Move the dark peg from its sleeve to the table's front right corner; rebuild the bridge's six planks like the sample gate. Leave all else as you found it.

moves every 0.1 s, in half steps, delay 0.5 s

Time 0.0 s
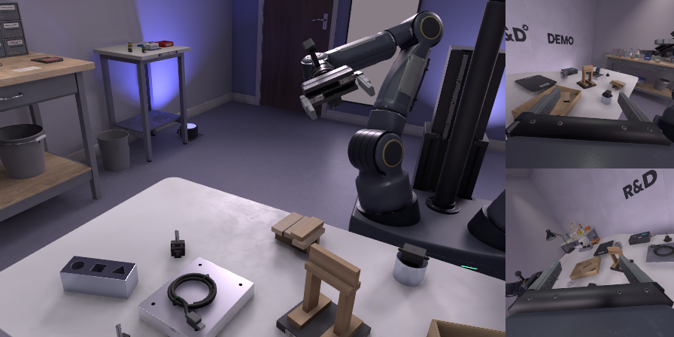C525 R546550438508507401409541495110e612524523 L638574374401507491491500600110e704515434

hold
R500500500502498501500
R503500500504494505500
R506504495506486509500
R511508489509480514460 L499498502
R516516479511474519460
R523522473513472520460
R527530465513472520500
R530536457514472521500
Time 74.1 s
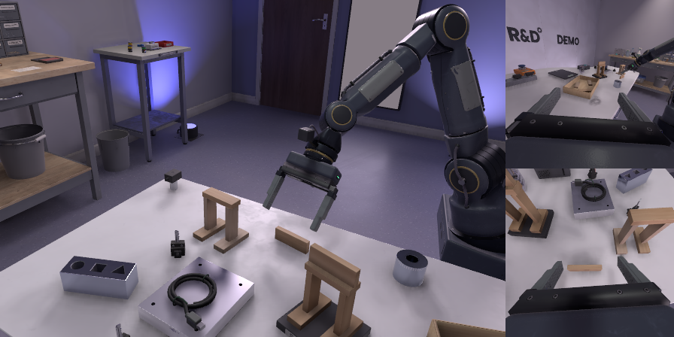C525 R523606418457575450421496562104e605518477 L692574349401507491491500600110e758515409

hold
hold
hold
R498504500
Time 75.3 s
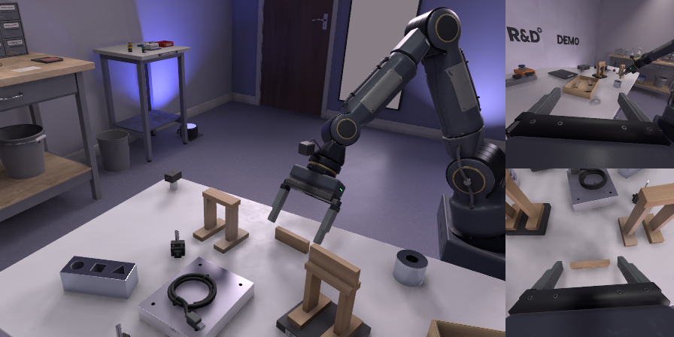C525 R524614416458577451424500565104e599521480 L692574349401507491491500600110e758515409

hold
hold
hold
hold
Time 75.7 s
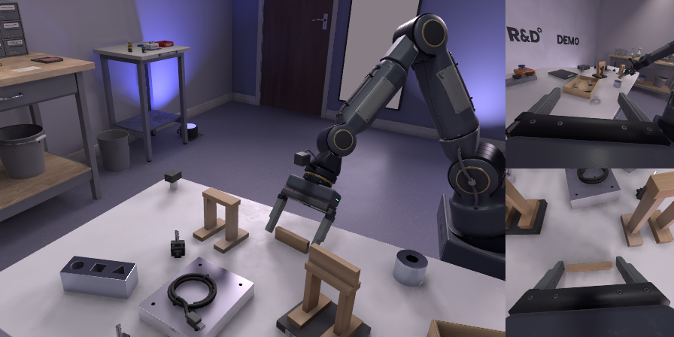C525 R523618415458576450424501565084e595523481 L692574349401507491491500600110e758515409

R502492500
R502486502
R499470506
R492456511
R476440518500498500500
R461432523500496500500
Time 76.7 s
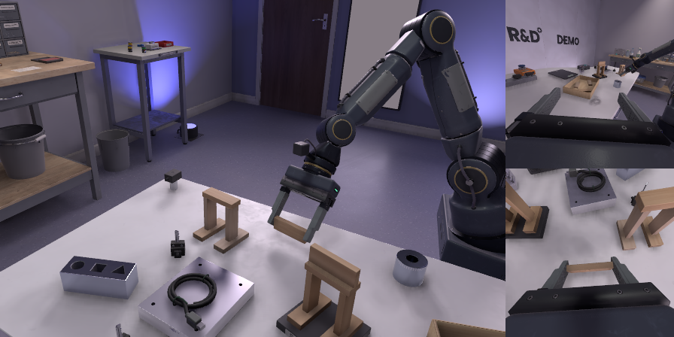C525 R521609417459576450424500565079e600520480 L692574349401507491491500600110e758515409

R416452505500498502500
R417462499500498502500
R432480494
R455496492500498502500
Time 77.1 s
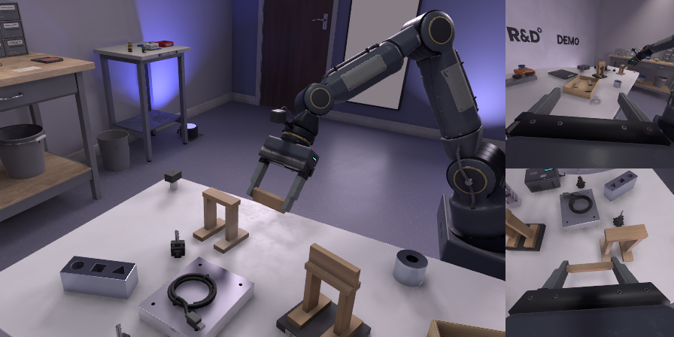C525 R508596421460577450422501563079e599521480 L692574349401507491491500600110e758515409

R476500496
R494500499
R502500500
hold
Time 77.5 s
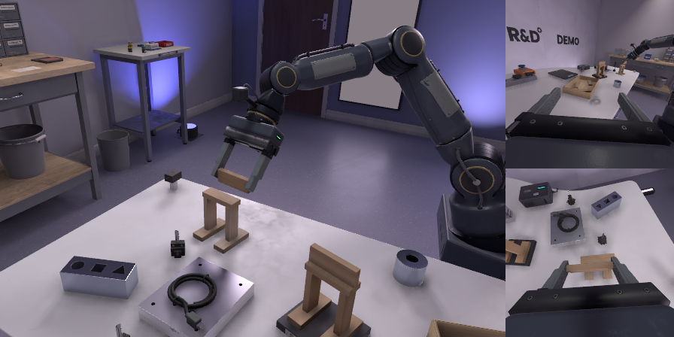C525 R491587421461577449421501562079e586531483 L692574349401507491491500600110e758515409

hold
hold
R502500500
R502504502
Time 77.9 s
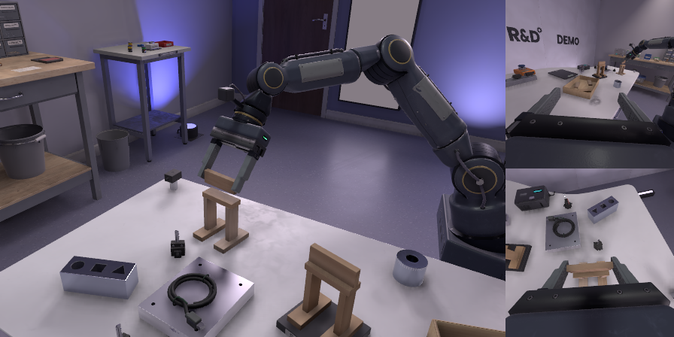C525 R486588420461576449421500561079e580536482 L692574349401507491491500600110e758515409

R502510502498500500500
R504514503
R504514501
R502510500
R502506500
hold
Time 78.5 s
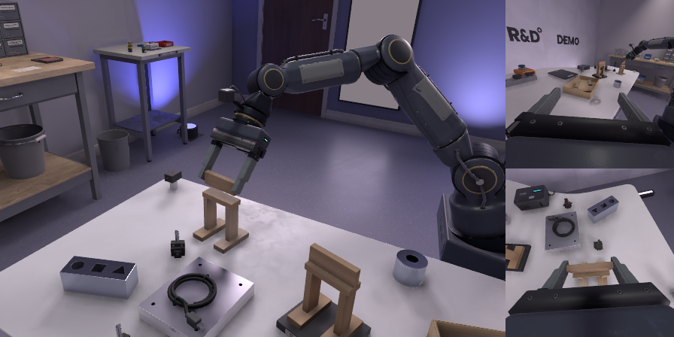C525 R486589420461576449421500561079e580536482 L692574349401507491491500600110e758515409

R502500502
R502498502
hold
hold
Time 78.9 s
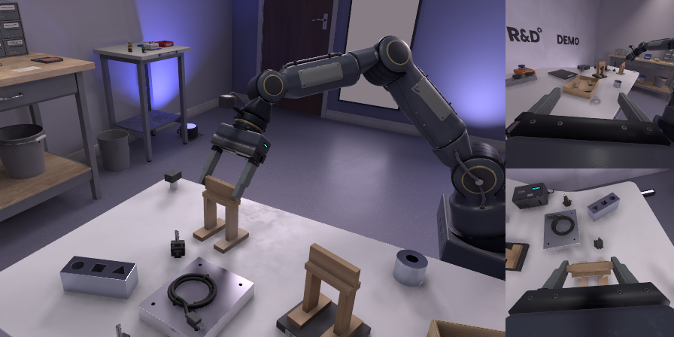C525 R486592420461576448421501561079e580536483 L692574349401507491491500600110e758515409

R502498500500502500518
hold
R502498500500500500500
hold
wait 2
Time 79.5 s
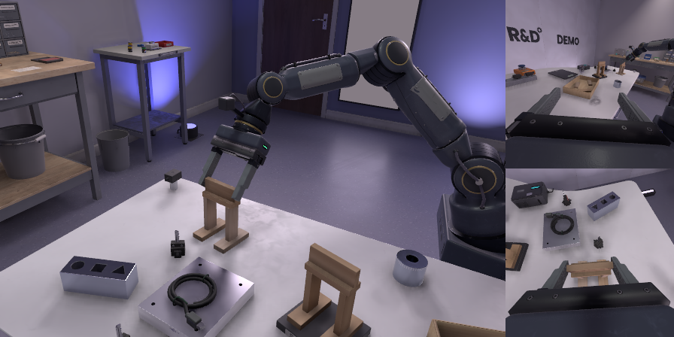C525 R486592420461576448421501561079e580537483 L692574349401507491491500600110e758515409

hold
hold
R504492503
R507486507
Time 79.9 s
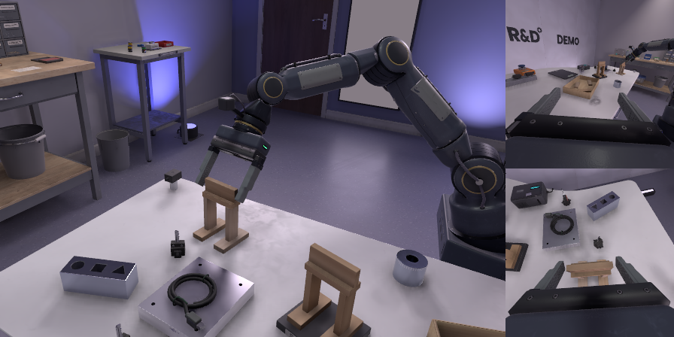C525 R486592420461576448421501561097e580537483 L692574349401507491491500600110e758515409

R510474512
R514464515
R517448519
R520440524
R525432529
R527436531
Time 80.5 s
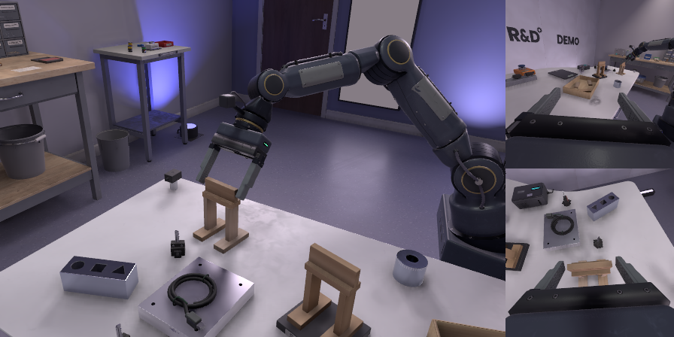C525 R487591421461576448421501561097e580536483 L692574349401507491491500600110e758515409

R522452526
R515470517
R507486507
hold
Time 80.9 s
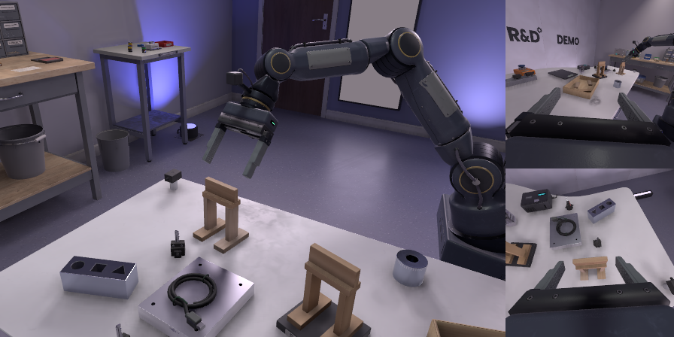C525 R490580425460576448421501561097e585532484 L692574349401507491491500600110e758515409

hold
hold
hold
hold
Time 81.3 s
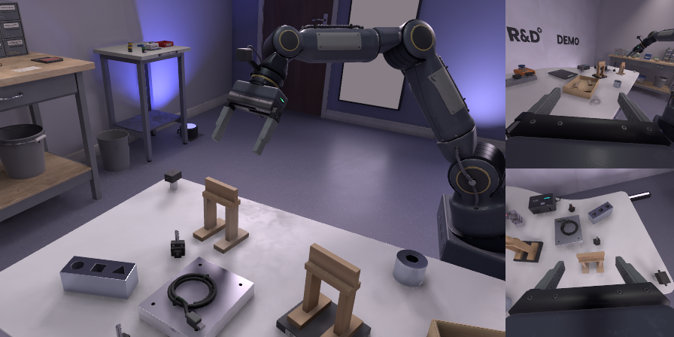C525 R494571430461576448421501561097e591527484 L692574349401507491491500600110e758515409

hold
hold
hold
hold
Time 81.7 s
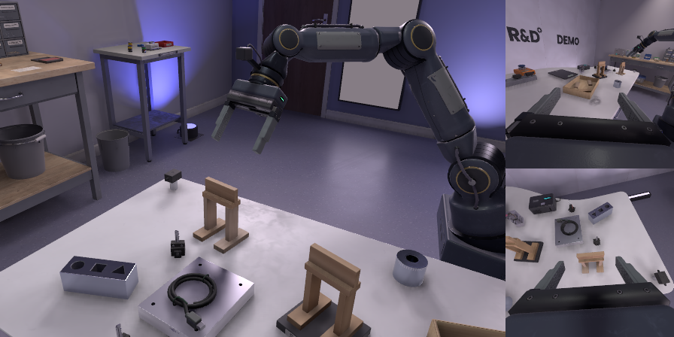C525 R494571430461576448421501561097e592527484 L692574349401507491491500600110e758515409

hold
hold
hold
hold
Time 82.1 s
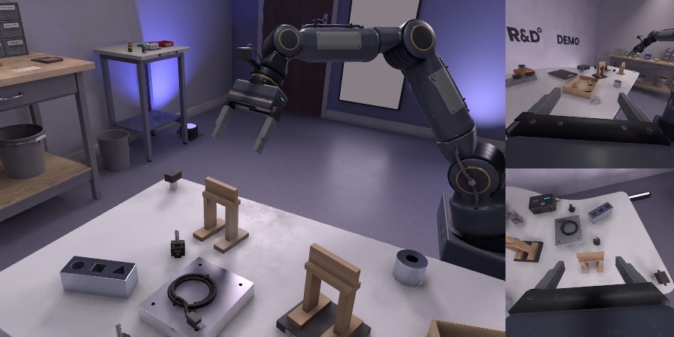C525 R494571430461576448421501561097e592527484 L692574349401507491491500600110e758515409

done
